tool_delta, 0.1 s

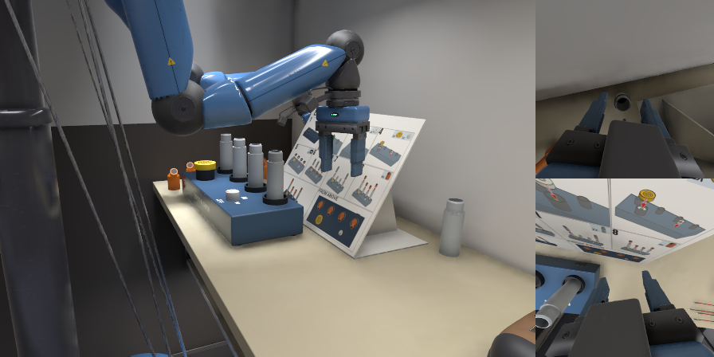R 149 163 761, 3 100 0, 72 -2 -69, 60. L 177 192 1200, 43 90 1, 2 0 -100, 60. Base. Camera 330, 0 24 97, 100 -1 0

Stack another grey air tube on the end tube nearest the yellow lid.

R500500500 L493500516 B500500500
